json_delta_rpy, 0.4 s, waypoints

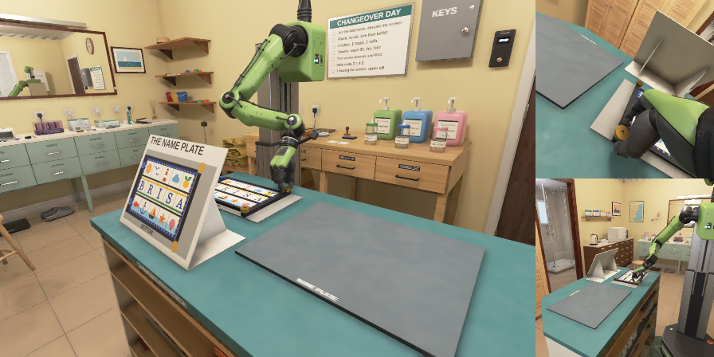R 301 -453 35, 10 1 -99, 7 -100 0, 21, tips 15 22 124, 15 71 126, 6 43 74, -10 40 66. Base. Camera 870 -1152 367, -65 69 -32, 74 67 -3

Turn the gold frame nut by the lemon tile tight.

{"arm": {"position": {"x": -0.2, "y": 0.1, "z": 1.0}, "rotation": {"roll": 0.1, "pitch": 0.0, "yaw": 0.0}, "grip": 0.10, "thumb": {"thumb_x": 0.1, "thumb_y": 7.3, "thumb_z": 0.0}, "index": {"index_x": -0.4, "index_y": -9.3, "index_z": 0.1}, "middle": {"middle_x": -0.1, "middle_y": 0.4, "middle_z": -0.4}, "ring": {"ring_x": 0.0, "ring_y": 0.0, "ring_z": 0.1}}}
